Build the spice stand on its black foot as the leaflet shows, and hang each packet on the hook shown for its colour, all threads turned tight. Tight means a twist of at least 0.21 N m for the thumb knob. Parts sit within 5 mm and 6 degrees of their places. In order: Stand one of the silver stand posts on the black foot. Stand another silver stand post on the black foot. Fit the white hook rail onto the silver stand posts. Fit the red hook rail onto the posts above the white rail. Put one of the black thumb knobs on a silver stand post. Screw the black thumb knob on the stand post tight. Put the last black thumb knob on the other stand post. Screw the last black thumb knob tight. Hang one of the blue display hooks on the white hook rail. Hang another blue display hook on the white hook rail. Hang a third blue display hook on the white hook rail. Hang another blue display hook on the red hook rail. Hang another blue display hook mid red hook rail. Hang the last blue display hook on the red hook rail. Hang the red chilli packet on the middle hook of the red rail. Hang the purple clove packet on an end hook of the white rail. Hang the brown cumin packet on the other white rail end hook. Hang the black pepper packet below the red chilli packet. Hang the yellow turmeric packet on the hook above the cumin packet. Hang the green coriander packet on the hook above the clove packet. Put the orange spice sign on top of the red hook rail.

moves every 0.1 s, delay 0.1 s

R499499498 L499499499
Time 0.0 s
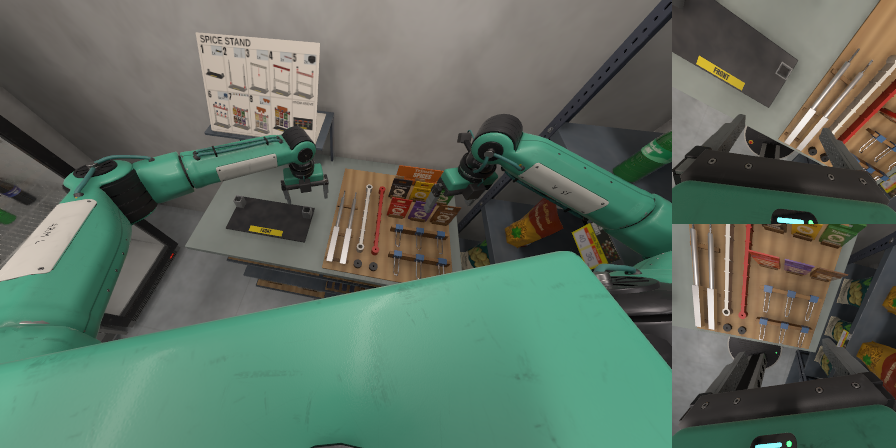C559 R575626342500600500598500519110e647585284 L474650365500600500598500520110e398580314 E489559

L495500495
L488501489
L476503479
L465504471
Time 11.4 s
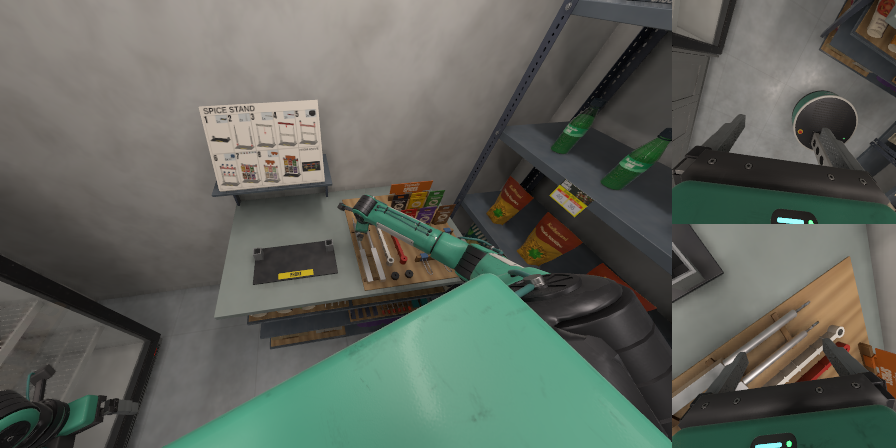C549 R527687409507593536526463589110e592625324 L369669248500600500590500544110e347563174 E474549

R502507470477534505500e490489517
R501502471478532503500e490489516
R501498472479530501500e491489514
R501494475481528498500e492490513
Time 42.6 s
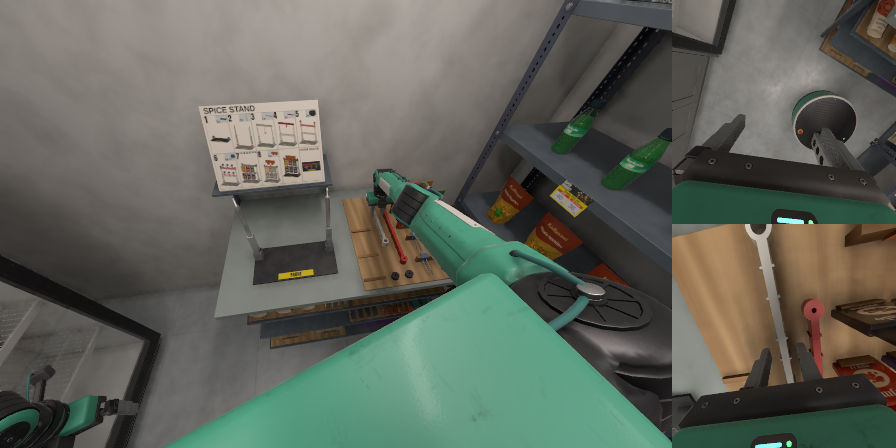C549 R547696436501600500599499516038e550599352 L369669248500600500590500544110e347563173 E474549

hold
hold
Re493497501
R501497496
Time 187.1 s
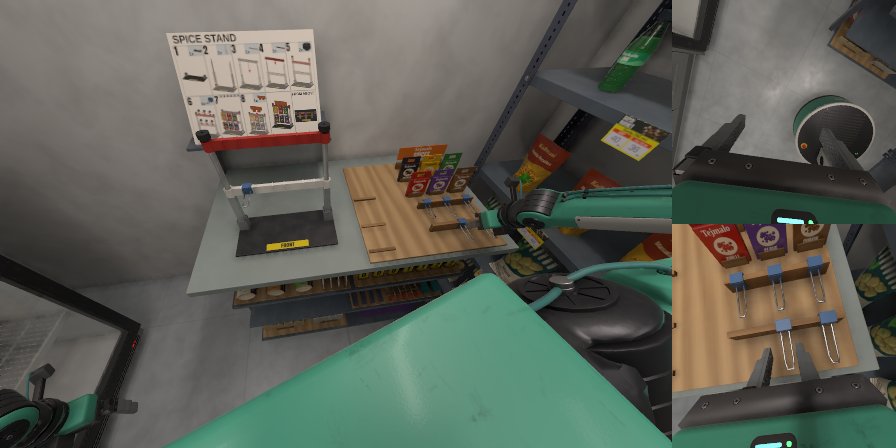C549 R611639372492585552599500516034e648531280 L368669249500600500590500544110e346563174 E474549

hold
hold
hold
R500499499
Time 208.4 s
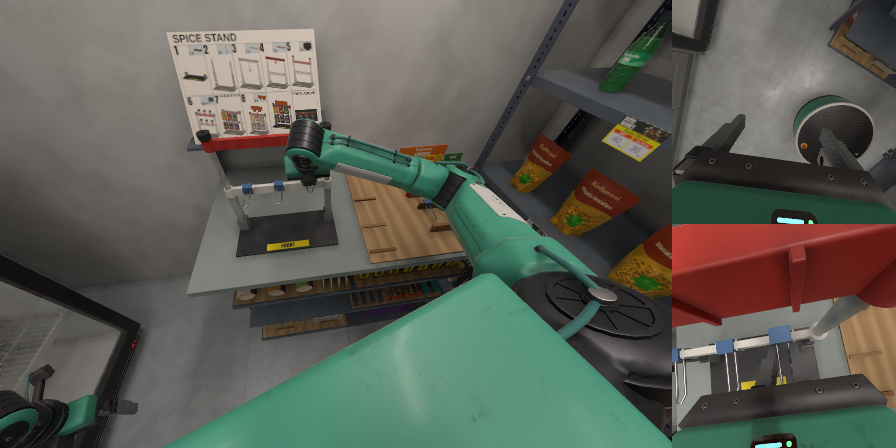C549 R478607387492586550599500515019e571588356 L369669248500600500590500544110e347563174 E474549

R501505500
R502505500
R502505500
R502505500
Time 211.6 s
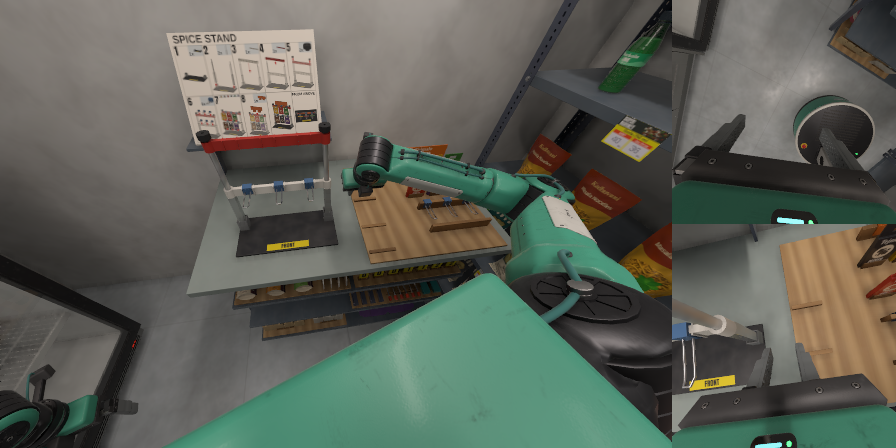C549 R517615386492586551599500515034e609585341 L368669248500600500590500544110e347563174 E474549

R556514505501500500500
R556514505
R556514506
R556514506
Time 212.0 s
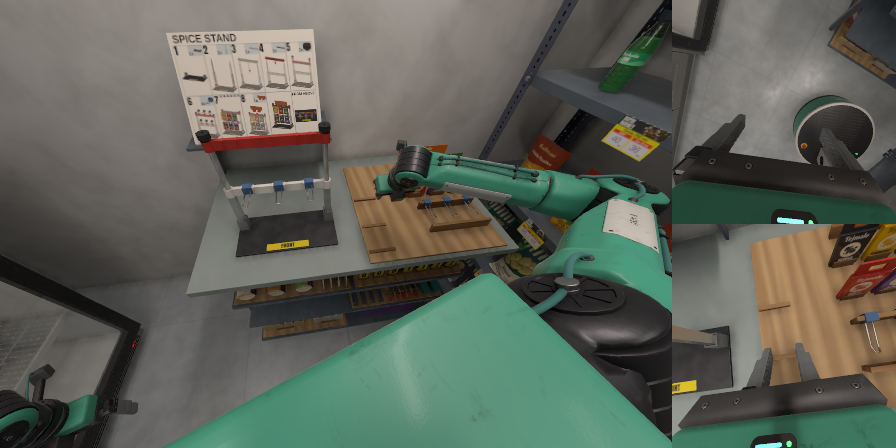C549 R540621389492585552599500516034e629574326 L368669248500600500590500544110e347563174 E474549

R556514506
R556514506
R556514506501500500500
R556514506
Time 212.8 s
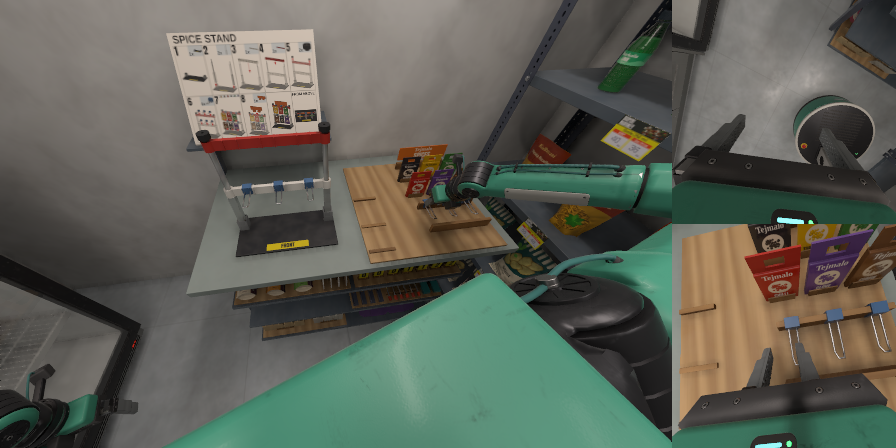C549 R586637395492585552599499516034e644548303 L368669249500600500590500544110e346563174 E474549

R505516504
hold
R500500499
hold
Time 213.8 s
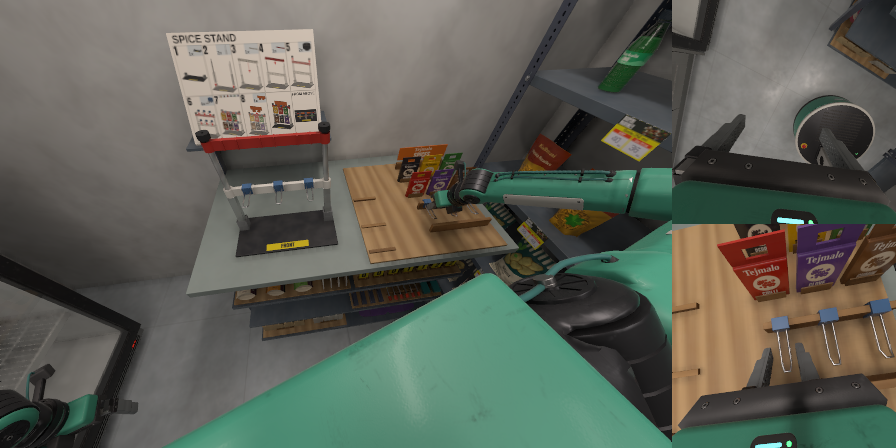C549 R587641396492585553599499516034e644550304 L368669249500600499590500544110e347563174 E474549

hold
R500506504
R500513509
R499517512501501500500
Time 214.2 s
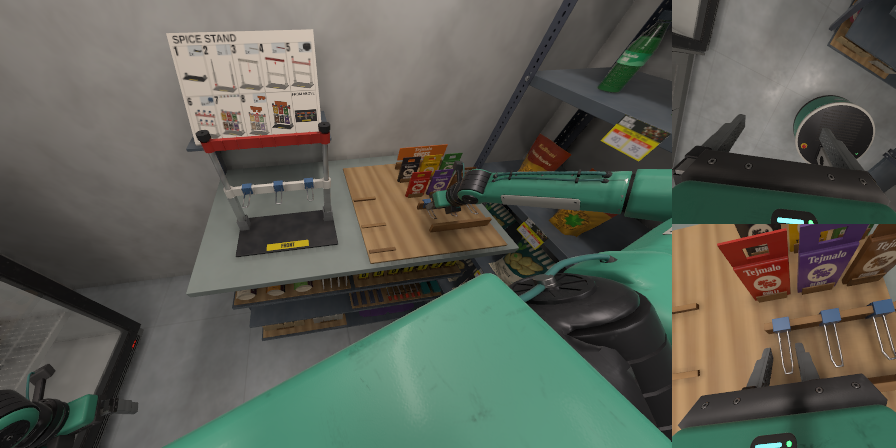C549 R586644399492585553599499516034e643553306 L368669249500600500590500544110e347563174 E474549

R499516512
R499514510
R499511507
R499506503
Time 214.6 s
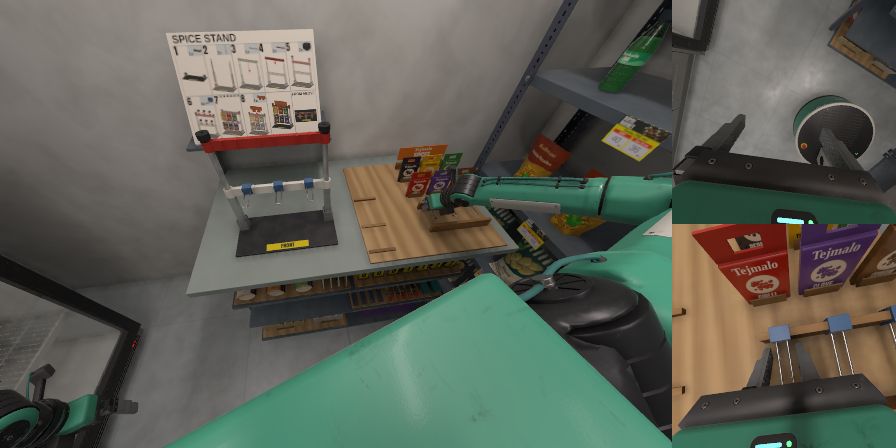C549 R586650403492584553599499515034e641559309 L368669249500600499590500544110e347563174 E474549

hold
hold
R500499499500500501466
R500499499
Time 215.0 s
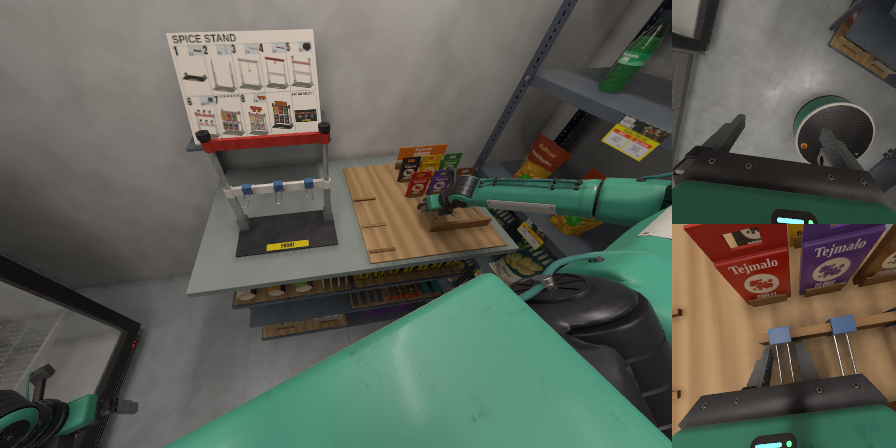C549 R586651403492584553599499515021e641559310 L368669249500600500590500544110e347563174 E474549

R500499499500500500500
hold
hold
hold
R500491499
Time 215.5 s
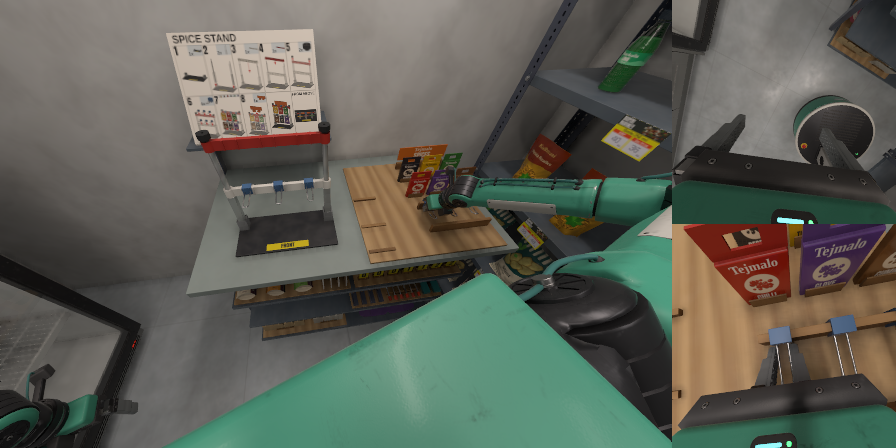C549 R586651403492584553599499515019e641559310 L368669249500600499590500544110e347563174 E474549

R500482498
R501475498
R501472498
R498465497
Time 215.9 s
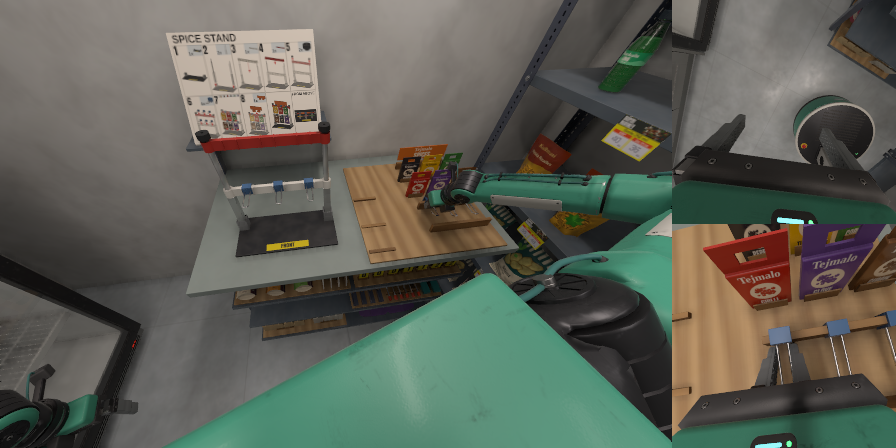C549 R586645403492584553599499515019e642556308 L368669249500600499590500544110e347563174 E474549

R494459495
R480460490
R466464486
R455468485499500500500
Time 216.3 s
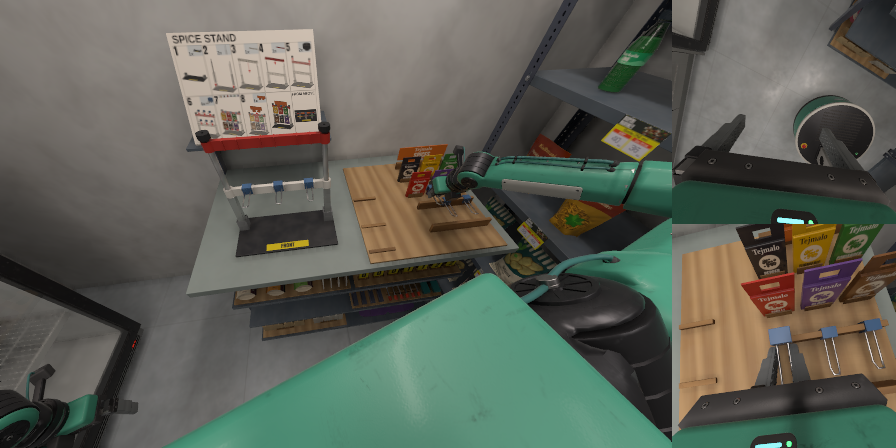C549 R582630401492584553599500515019e643551305 L368669249500600499590500544110e346563174 E474549

R453470484
R453471484
R454471484
R453472483
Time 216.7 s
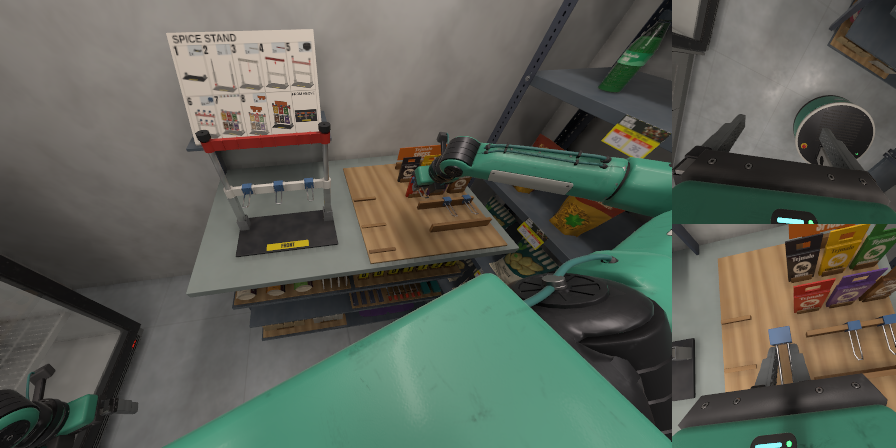C549 R563617395492585553599500515019e641557310 L368669249500600499590500544110e347563174 E474549

R453471484e477526532
R453471484499499500500e473525535
R453471484e467524538
R453472484e461524540
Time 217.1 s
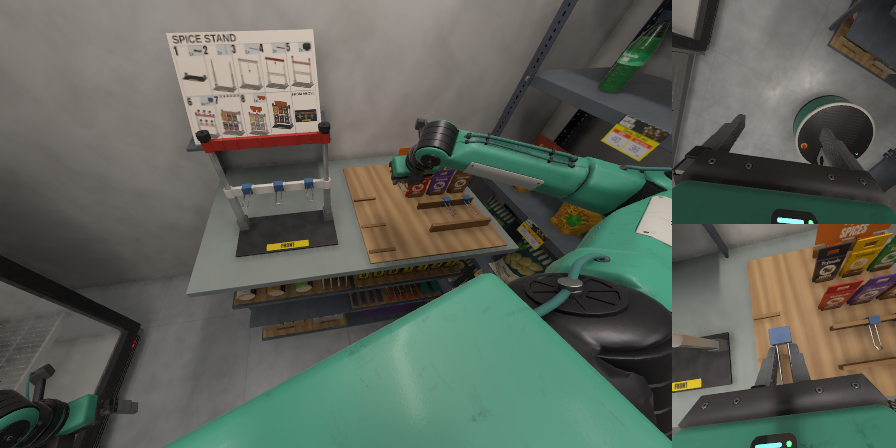C549 R544605388492585552599500515019e633567322 L368669249500600499590500544110e347563174 E474549

R453472484e456520541
R453473485500500499500e450514542
R452474486
R450474487e444499539
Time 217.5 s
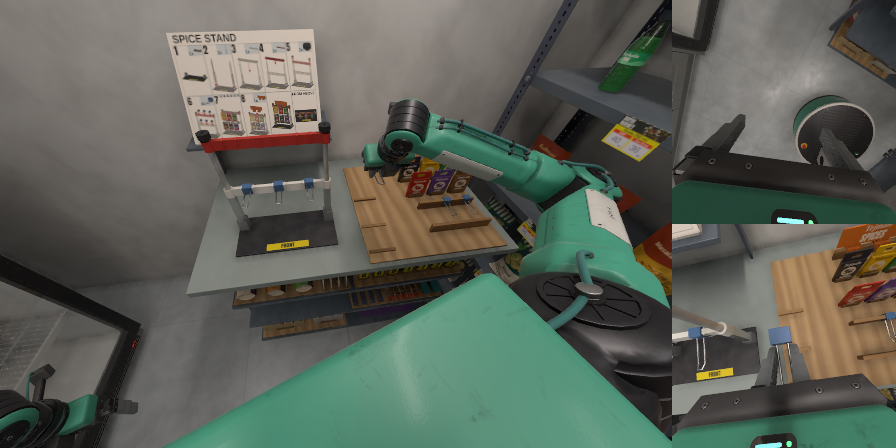C549 R521593381492585552599499515019e610576343 L368669248500600499590500544110e347563174 E474549

R450476488e447483535
R449477490499500501500e452469530
R449479491499500501500e452461525
R448481492e452457521
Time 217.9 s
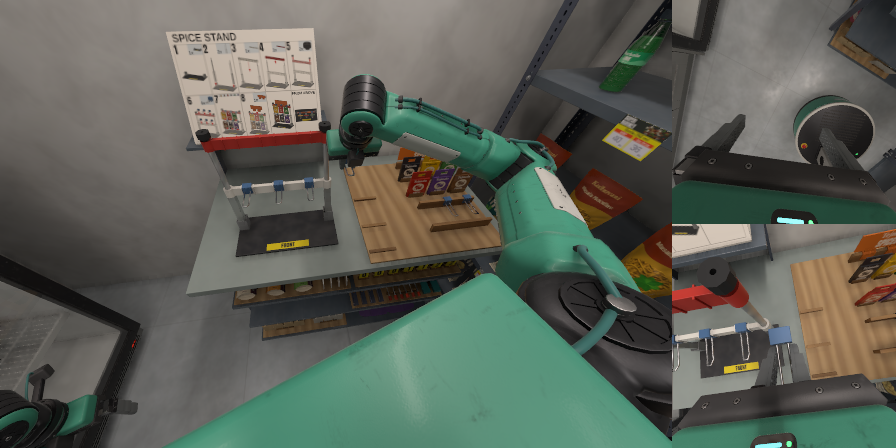C549 R500583377492586551599500515019e589565355 L369669248500600500590500544110e347563174 E474549

R447483493e452455517 Le499502501
R446483495e450458512
R446483496499500501500e450463508
R446485497e447472505
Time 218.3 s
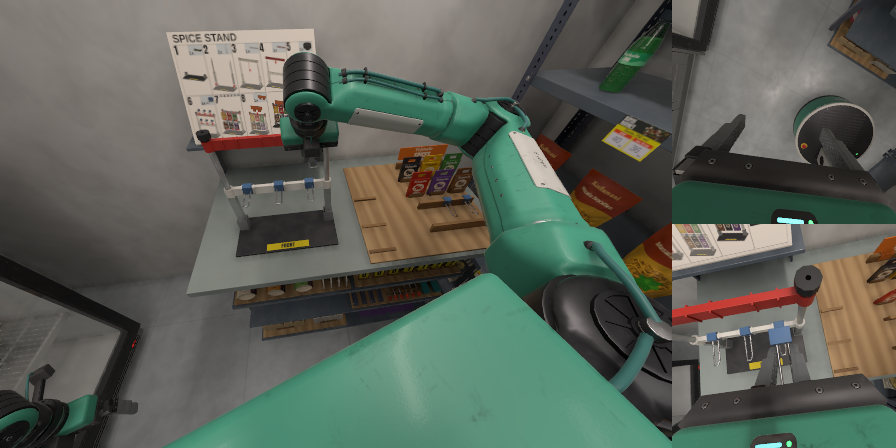C549 R480576374493586551599499515019e574551360 L369669248500600500590500544110e347563174 E474549

R446485497e444481502
R446486497500500500500
R447486498
R449486499
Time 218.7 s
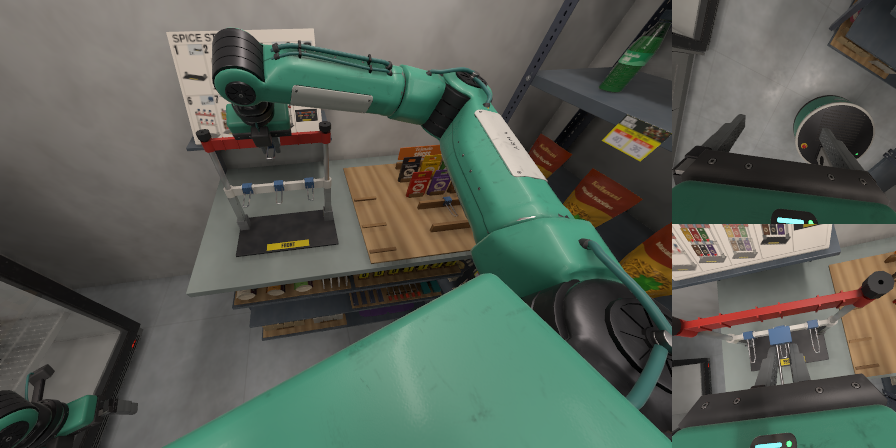C549 R454570373493587550599499515019e545541361 L369669248500600500590500544110e347563174 E474549

R453488500
R462493507
R473498515e475497494
R485502519500500501500
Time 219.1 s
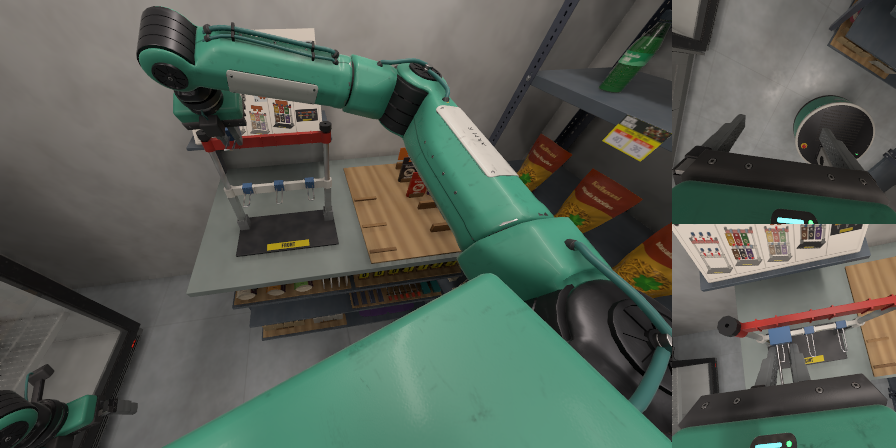C549 R435566375493587550599499515019e529538358 L369669248500600500590500544110e348563174 E474549

R492503517
R497503510
hold
hold
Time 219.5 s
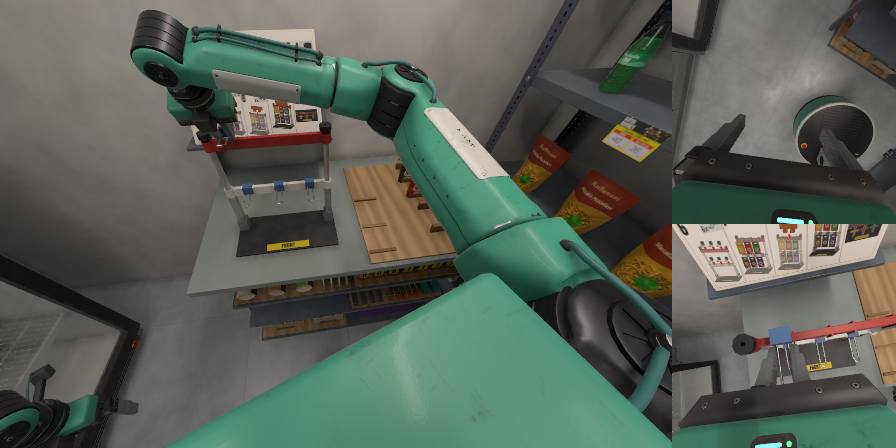C549 R431568380493587550599500515019e527539357 L369669248500600499590500544110e347563174 E474549

R502499499
hold
hold
R503499500
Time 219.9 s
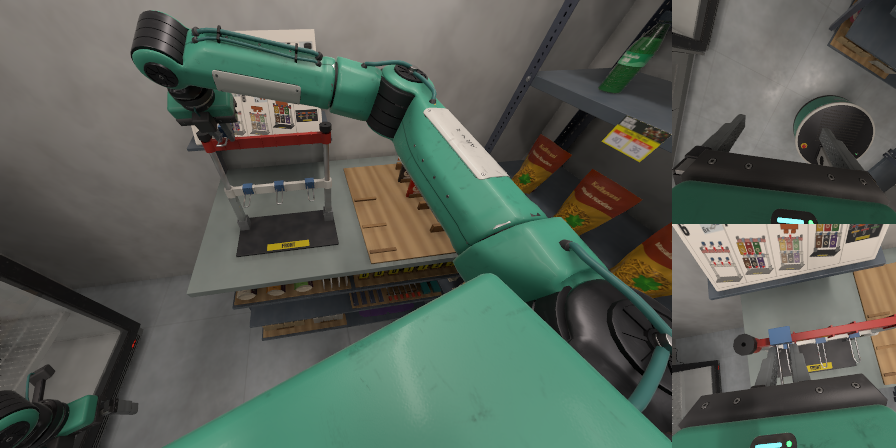C549 R431568380493586550599500515019e527539357 L369669248500600500590500544110e347563174 E474549

R504499500
hold
hold
hold
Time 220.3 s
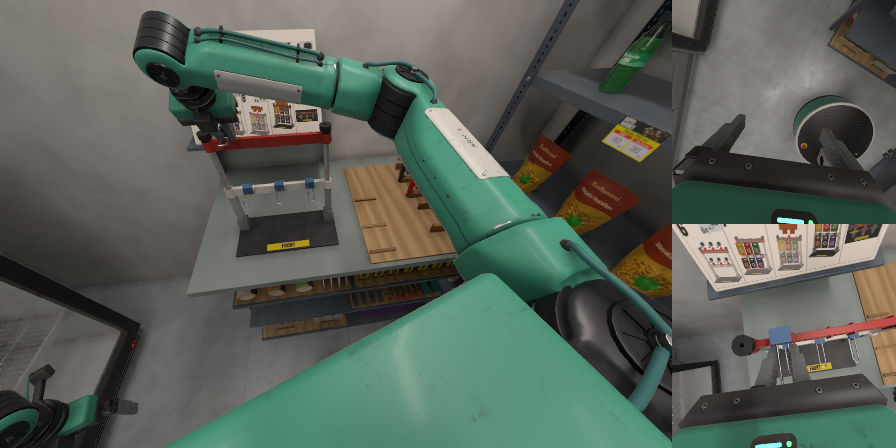C549 R432568381493586550599500515019e528540357 L369669248500600500590500544110e347563174 E474549

R501500499
R501502498
R501504497
R501505498
R502505499
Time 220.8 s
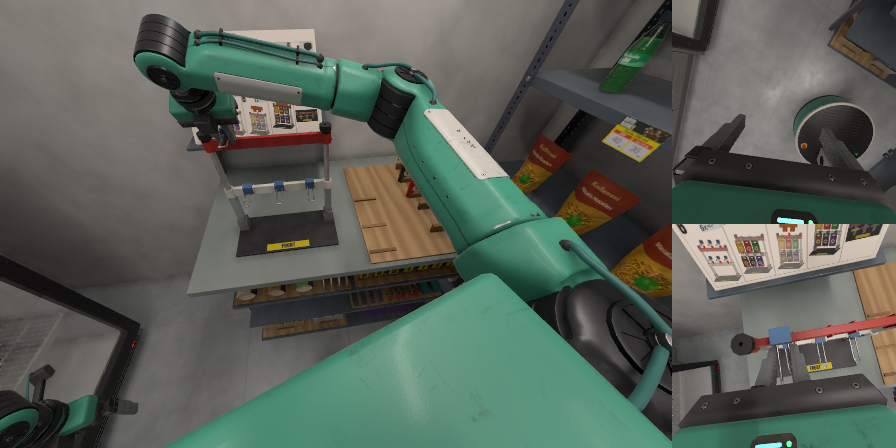C549 R432569380493586550599500515019e527540357 L369669248500600500590500544110e347563174 E474549

R502505499
R502505499
R502504499
R502504499
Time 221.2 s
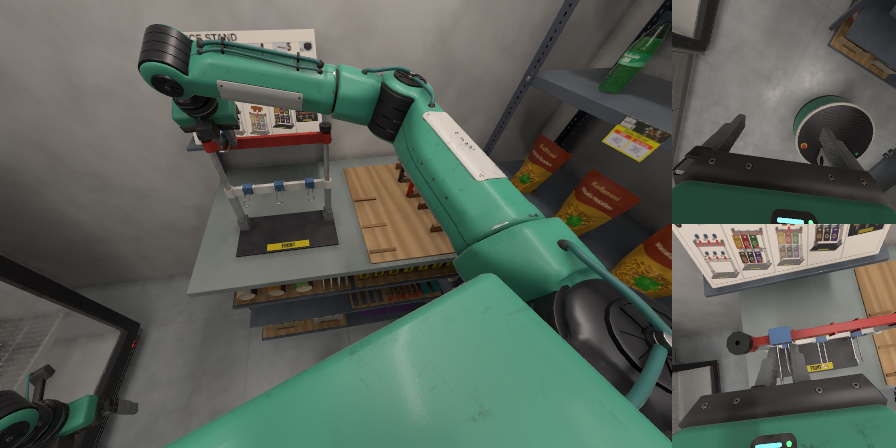C549 R432572380493586550599500515019e528542358 L369669248500600500590500544110e347563174 E474549

R502505499
R501505499
R501505499
R502505499
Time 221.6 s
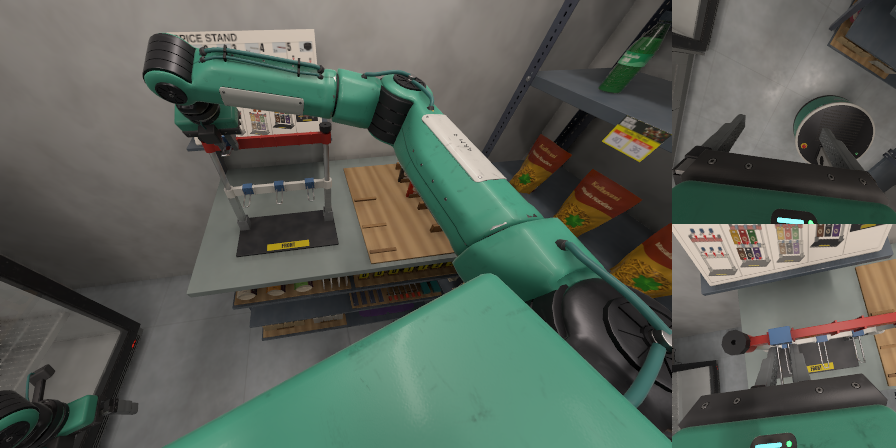C549 R431574380493586550599500515019e528543358 L369669248500600500590500544110e347563174 E474549

R502505499
R502503500500500501500
hold
hold
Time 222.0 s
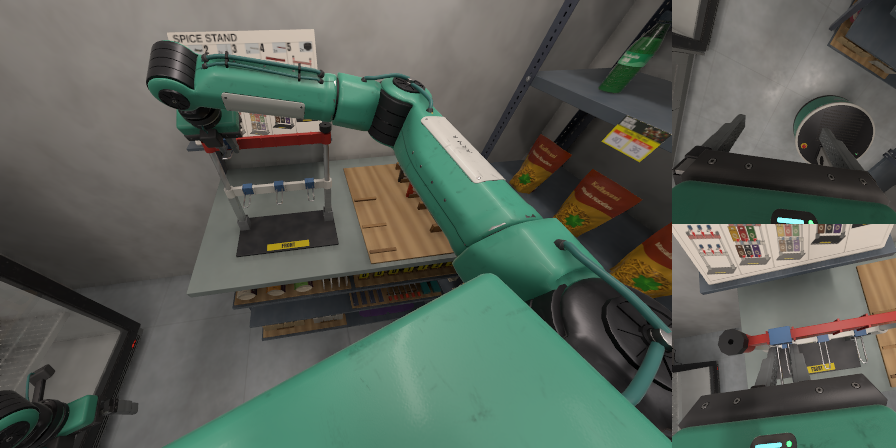C549 R431575380492586550599501515019e528544358 L369669248500600500590500544110e347563174 E474549

R501499500500500500500
hold
hold
R502499499
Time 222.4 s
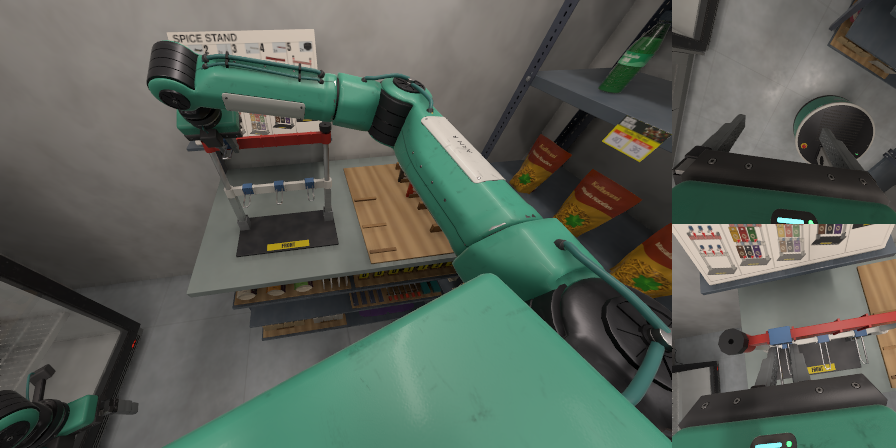C549 R431575380492586550599500515019e528544358 L369669248500600500590500544110e347563174 E474549

R502499499500500500515
hold
hold
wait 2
R502495496
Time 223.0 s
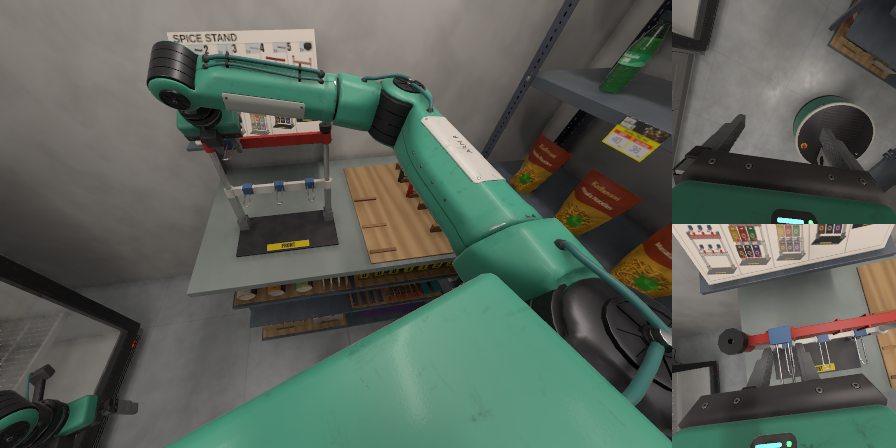C549 R432575380492586550599500515034e528544358 L369669248500600500590500544110e347563174 E474549

R503488492499500500500
R512481487
R523477484500500500500
R537486488
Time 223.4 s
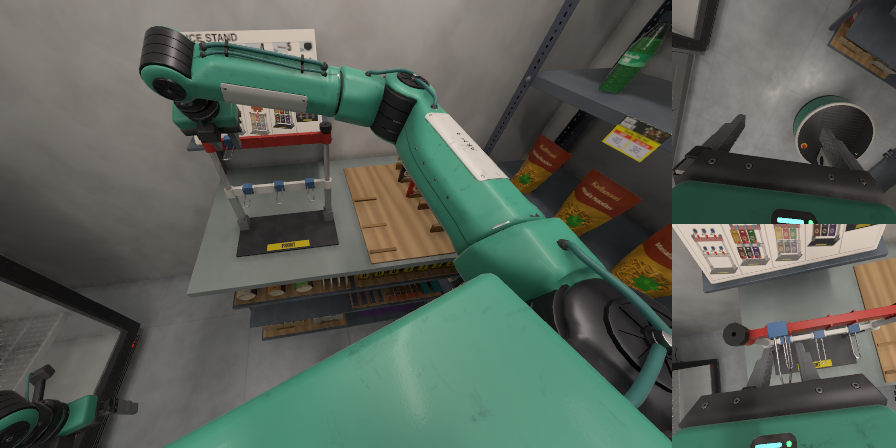C549 R436569375492586550599500515034e532541359 L369669248500600500590500544110e348563174 E474549

R549500496
R556512501e552510508
R557515503e554509505
R556515502 L501499500
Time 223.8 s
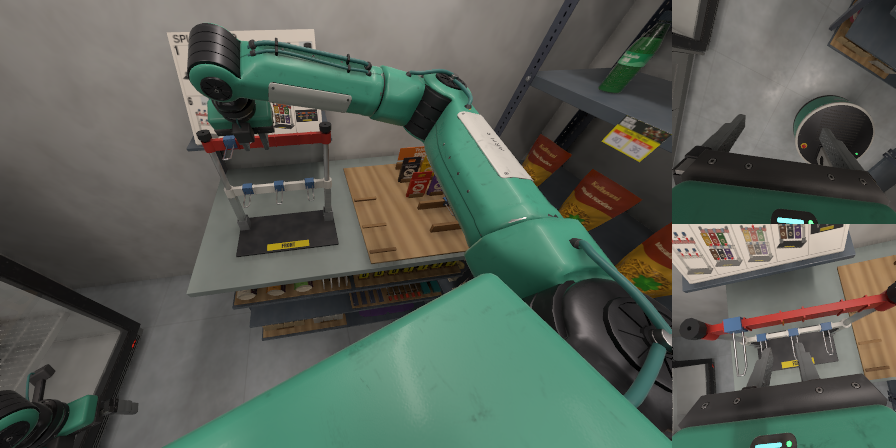C549 R456571375492586550599501515034e551544361 L369669248500600500590500544110e347563174 E474549

R556514502500500499500
R556514502
R556514502
R556514502500500500500e557510488
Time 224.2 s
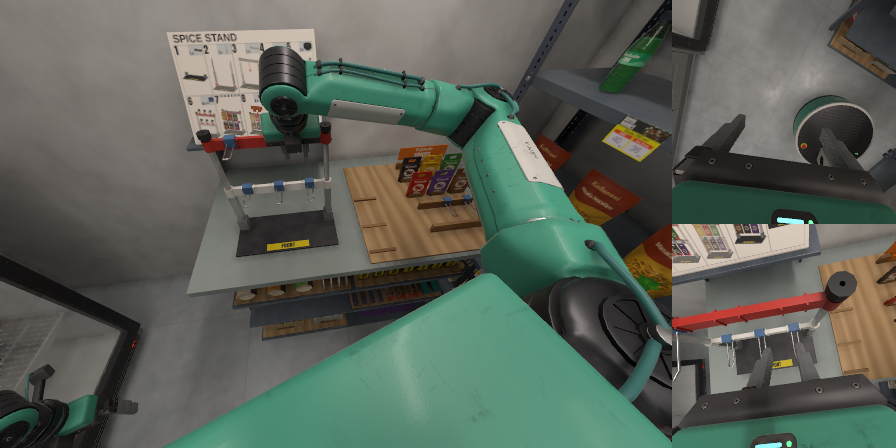C549 R479578376492586550599500515034e574549360 L369669248500600500590500544110e347563174 E474549

R556513502e557509484
R556514502e557508480
R556514502
R555514503
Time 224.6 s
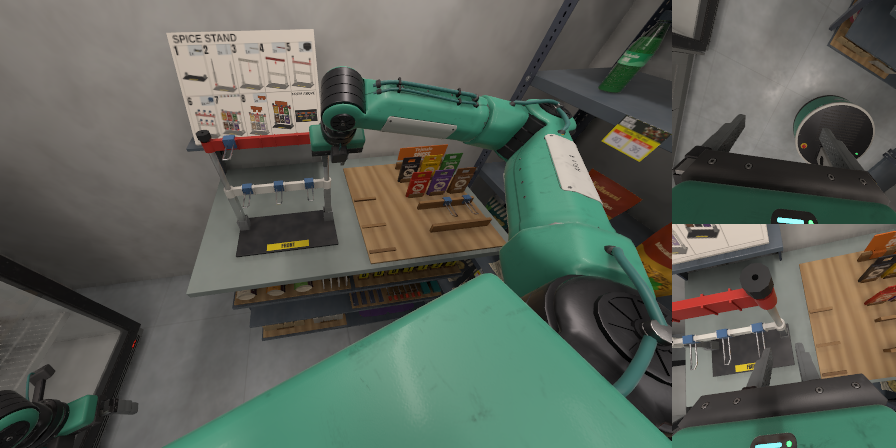C549 R499583377492586551599500516034e592552354 L369669248500600500590500544110e347563174 E474549

R555515503
R554517504
R553517504501500500500
R553519505
